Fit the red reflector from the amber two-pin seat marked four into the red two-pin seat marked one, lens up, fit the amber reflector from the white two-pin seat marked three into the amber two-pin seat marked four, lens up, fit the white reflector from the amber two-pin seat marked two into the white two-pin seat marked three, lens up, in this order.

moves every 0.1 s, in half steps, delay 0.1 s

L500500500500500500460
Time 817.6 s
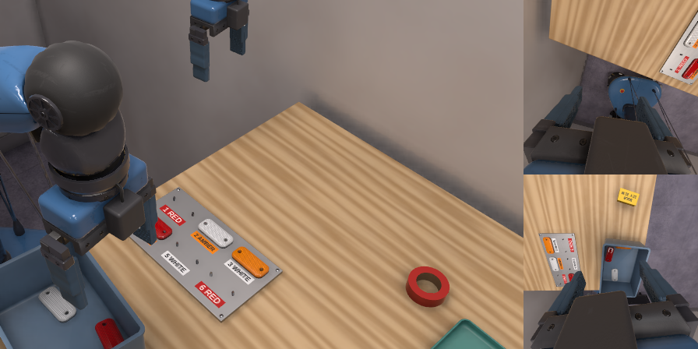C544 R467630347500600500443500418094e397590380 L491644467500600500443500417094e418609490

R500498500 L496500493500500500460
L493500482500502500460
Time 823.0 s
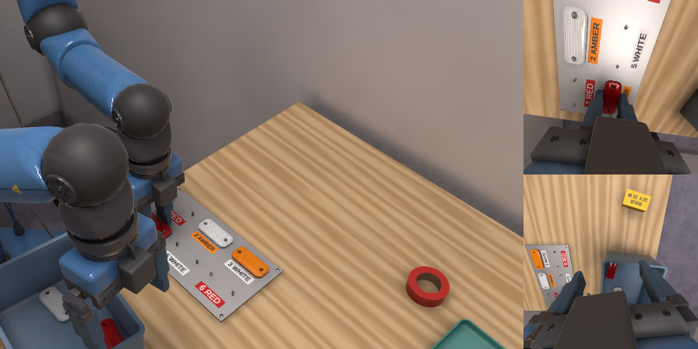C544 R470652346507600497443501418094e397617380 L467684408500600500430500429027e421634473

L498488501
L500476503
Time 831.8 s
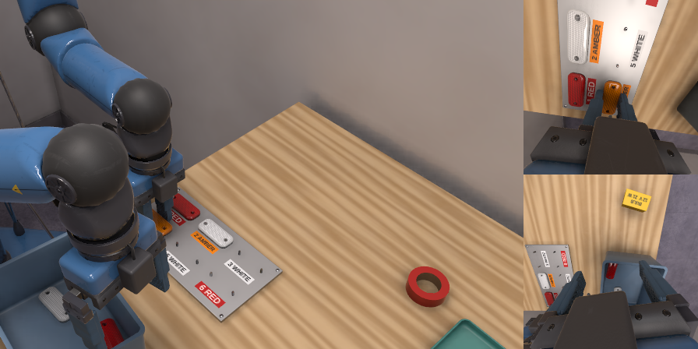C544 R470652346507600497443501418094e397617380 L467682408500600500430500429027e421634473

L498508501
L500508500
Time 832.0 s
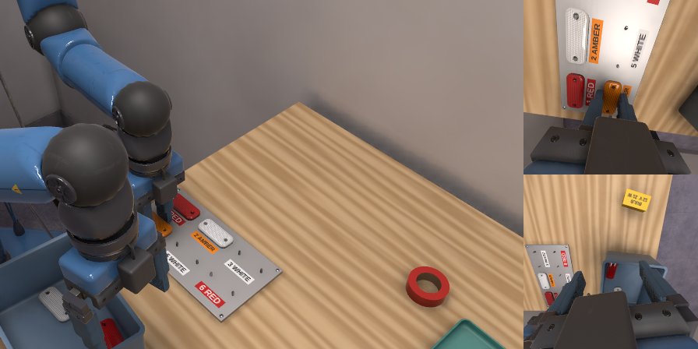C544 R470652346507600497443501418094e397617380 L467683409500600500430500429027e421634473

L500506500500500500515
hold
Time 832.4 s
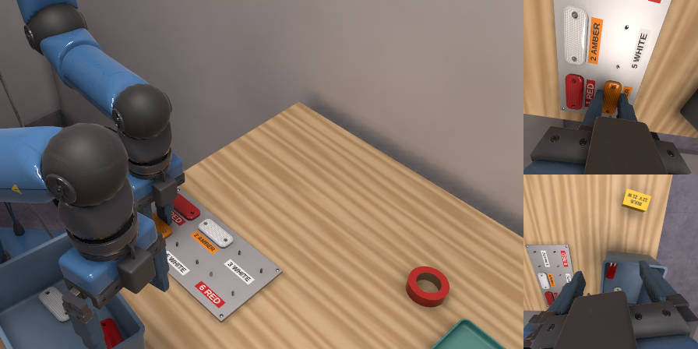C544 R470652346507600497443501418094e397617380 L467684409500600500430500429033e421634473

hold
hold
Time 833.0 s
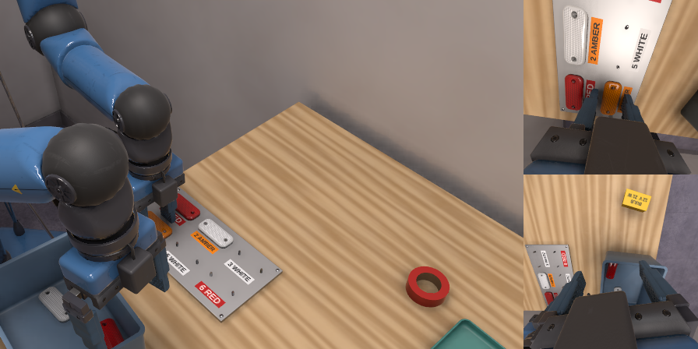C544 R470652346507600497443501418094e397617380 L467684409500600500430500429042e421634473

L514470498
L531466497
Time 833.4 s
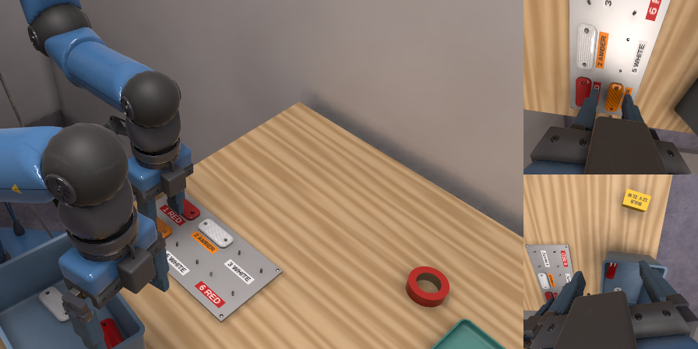C544 R470652346507600497443501418094e397617380 L472678408500600500430500429042e423633471

L573498490
L564502492
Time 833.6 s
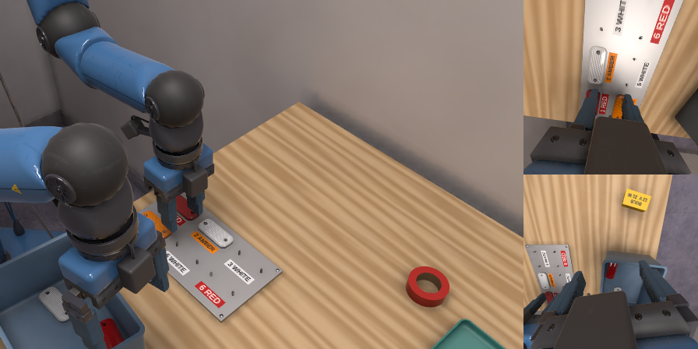C544 R470652346507600497443501418094e397617380 L481677407500600500430500429042e428631468

L550502494
L536504496
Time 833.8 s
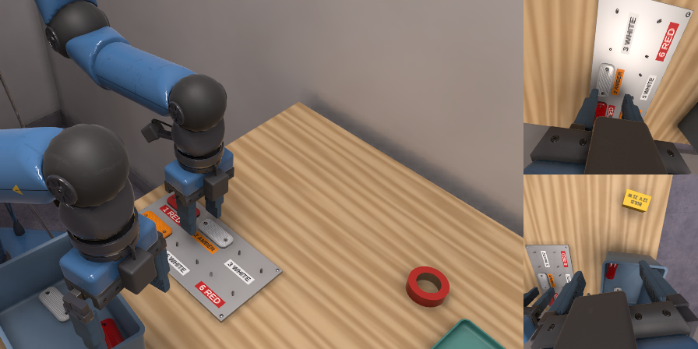C544 R470652345507600497443501418094e397617380 L487677406499600500430500429042e433628465

L523506499
L511506498
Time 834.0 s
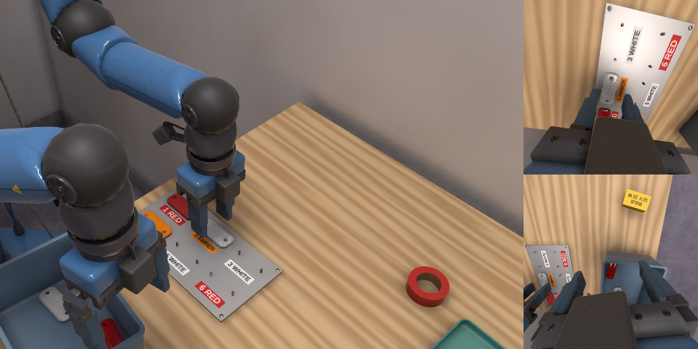C544 R470652346507600497443501418094e397617380 L491678405499600500430500429042e436627463

L504504499
hold
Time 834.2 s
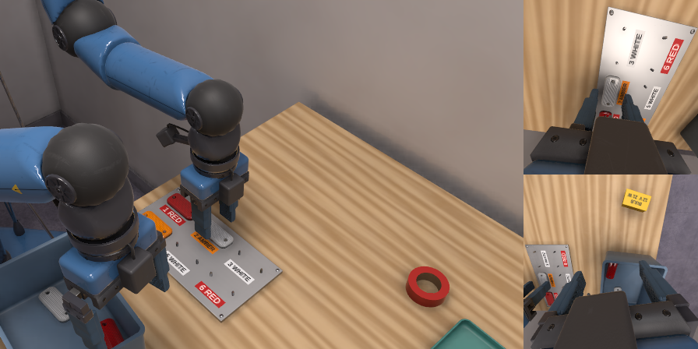C544 R470652346507600497443501418094e397617380 L492679405500600500430500429042e436626462

hold
hold
L500506500
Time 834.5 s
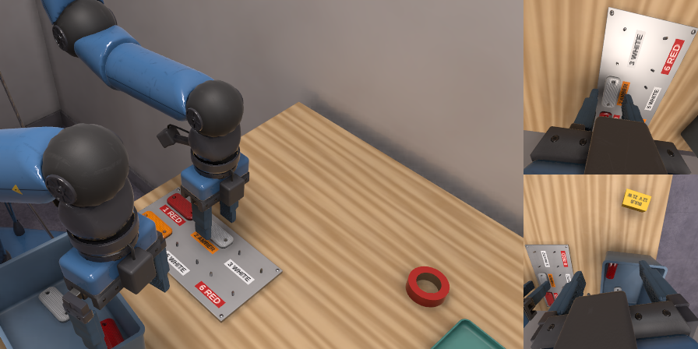C544 R470652346507600497443501418094e397617380 L492679405500600500430500429042e436626463

L500516500
L500520500
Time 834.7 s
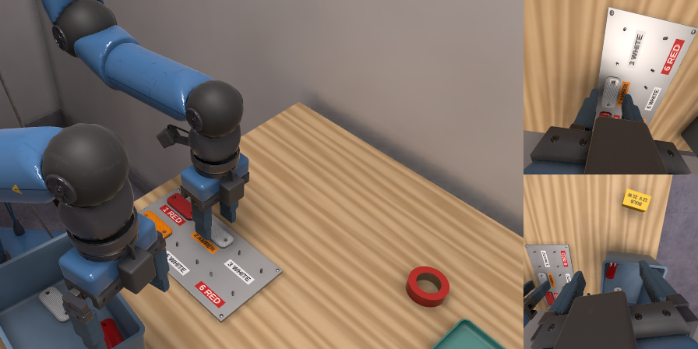C544 R470652346507600497443501418094e397617380 L492680405500600500430500429042e436626463

L500518500
L500512500
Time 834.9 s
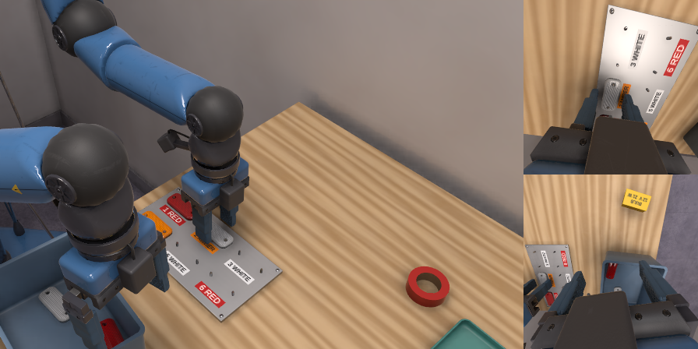C544 R470652346507600497443501418094e397617380 L492682405500600500430500429042e436626463

L498508501
hold
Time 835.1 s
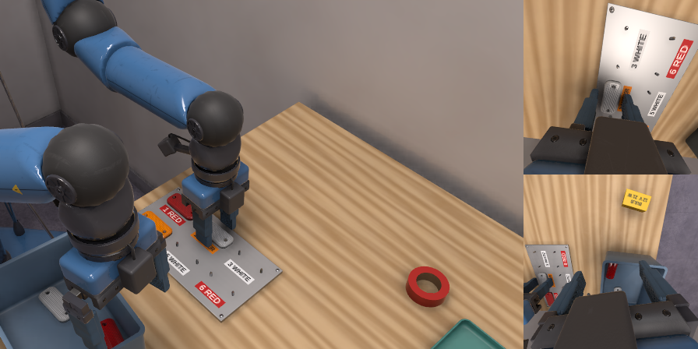C544 R470652346507600497443501418094e397617380 L492683405500600500430500429042e436626463

hold
L500498500500500500475
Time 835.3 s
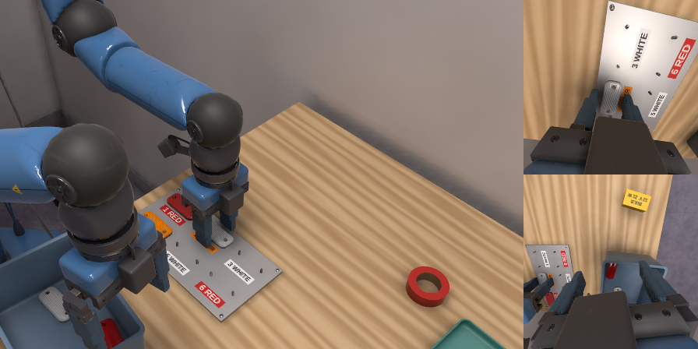C544 R470652346507600497443501418094e397617380 L492684405500600500430500429042e436626463

hold
hold
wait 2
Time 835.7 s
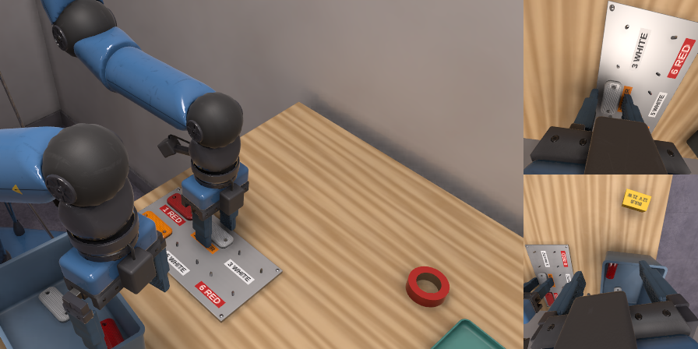C544 R470652346507600497443501418094e397617380 L492684405500600500430500429042e436626463

hold
L500498500
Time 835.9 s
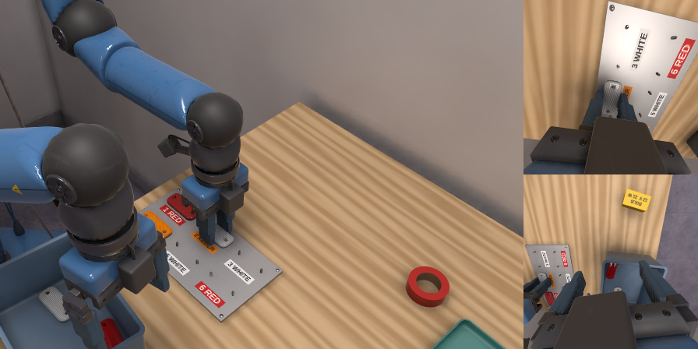C544 R470652346507600497443501418094e397617380 L492684405500600500430500429028e436626463

L500490500
L502480499
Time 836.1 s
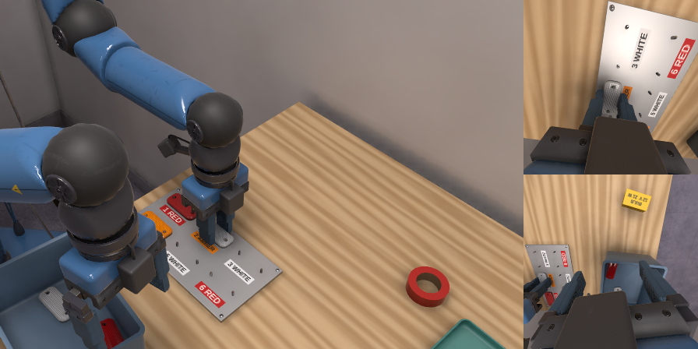C544 R470652346507600497443501418094e397617380 L492684405500600500430500429027e436626463

L506464495
L514452485
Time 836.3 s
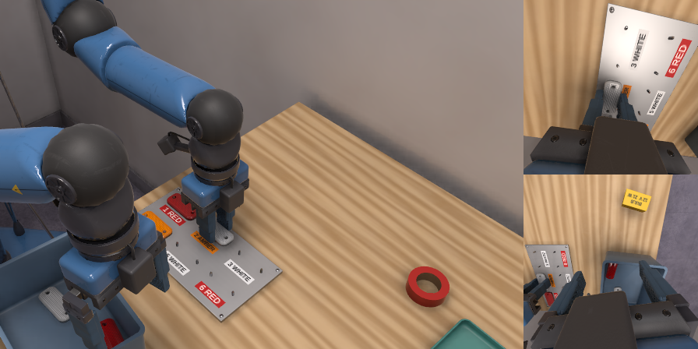C544 R470652346507600497443501418094e397617380 L492682405500600500430500429027e436626463

L531460468
L548478451
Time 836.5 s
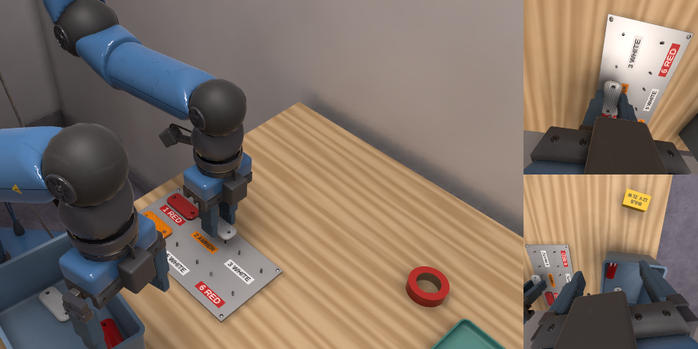C544 R470652346507600497443501418094e397617380 L493677404500600500430500429027e438625461

L552498450
L544512457
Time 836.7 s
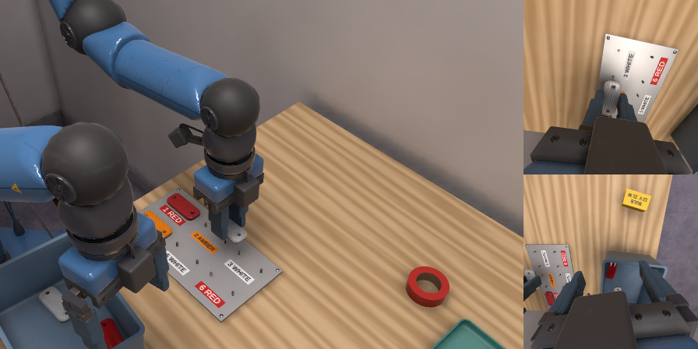C544 R470652346507600497443501418094e397617380 L498674398499600500430500429027e443620455

L529520472
L517524486
